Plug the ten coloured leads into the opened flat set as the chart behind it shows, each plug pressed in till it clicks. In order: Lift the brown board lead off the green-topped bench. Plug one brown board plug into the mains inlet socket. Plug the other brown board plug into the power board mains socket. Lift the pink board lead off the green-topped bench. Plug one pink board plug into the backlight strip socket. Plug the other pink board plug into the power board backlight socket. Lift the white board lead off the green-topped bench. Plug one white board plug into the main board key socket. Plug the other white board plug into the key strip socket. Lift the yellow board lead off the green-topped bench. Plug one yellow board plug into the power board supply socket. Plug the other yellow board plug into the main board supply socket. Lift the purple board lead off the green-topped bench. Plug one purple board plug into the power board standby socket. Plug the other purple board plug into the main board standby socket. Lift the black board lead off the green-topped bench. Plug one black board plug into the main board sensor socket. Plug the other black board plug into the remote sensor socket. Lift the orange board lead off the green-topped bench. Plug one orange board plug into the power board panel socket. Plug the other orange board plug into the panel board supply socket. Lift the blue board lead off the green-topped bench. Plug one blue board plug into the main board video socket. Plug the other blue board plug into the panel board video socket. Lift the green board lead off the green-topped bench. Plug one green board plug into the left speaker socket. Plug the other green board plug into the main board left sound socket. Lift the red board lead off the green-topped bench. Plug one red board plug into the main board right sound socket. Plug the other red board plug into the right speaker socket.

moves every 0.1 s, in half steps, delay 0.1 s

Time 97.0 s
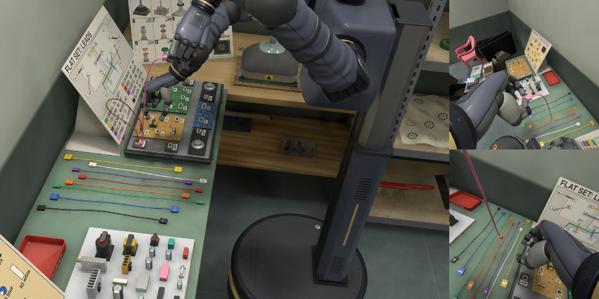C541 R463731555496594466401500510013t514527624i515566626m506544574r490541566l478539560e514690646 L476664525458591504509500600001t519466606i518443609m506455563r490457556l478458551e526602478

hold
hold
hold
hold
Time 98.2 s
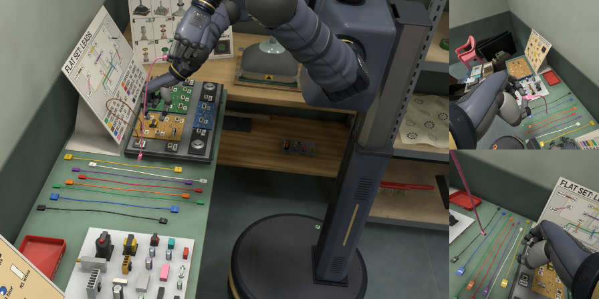C541 R463731555496594466401500510013t514527624i515566626m506544574r490541566l478539560e514690646 L476664525458591504509500600001t518466607i518443608m506455563r490457556l478458551e526602478

hold
hold
hold
hold
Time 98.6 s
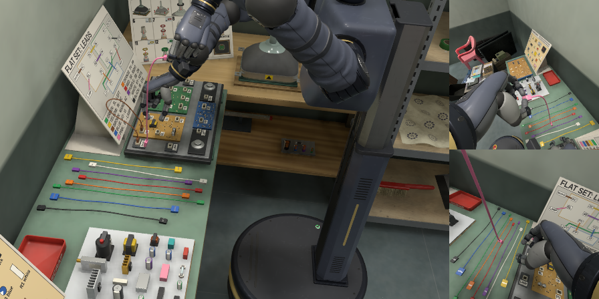C541 R463731555496594466401500510013t514527624i515566626m506544574r490541566l478539560e514690646 L476664525458591504509500600001t518466607i518443608m506455563r490457556l478458551e526602478

hold
hold
hold
hold
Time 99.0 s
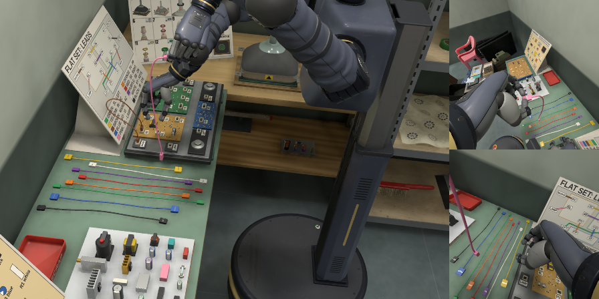C541 R463731555496594466401500510013t514527624i515566626m506544574r490541566l478539560e514690646 L476664525458591504509500600001t518466607i518443608m506455563r490457556l478458551e526602478

hold
hold
hold
hold
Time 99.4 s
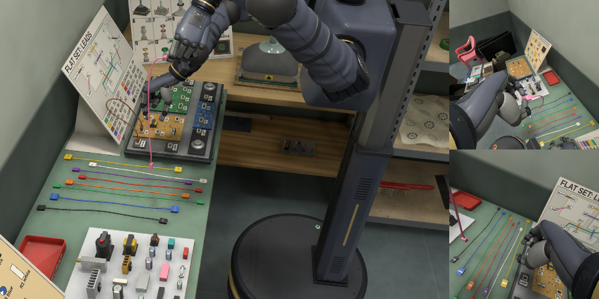C541 R463731555496594466401500510013t514527624i515566626m506544574r490541566l478539560e514690646 L476664525458591504509500600001t518466607i518443608m506455563r490457556l478458551e526602478

hold
hold
hold
hold
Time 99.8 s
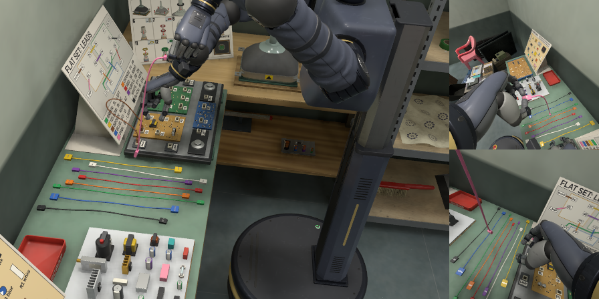C541 R463731555496594466401500510013t514527624i515566626m506544574r490541566l478539560e514690646 L476664525458591504509500600001t518466607i518443608m506455563r490457556l478458551e526602478

hold
hold
hold
hold
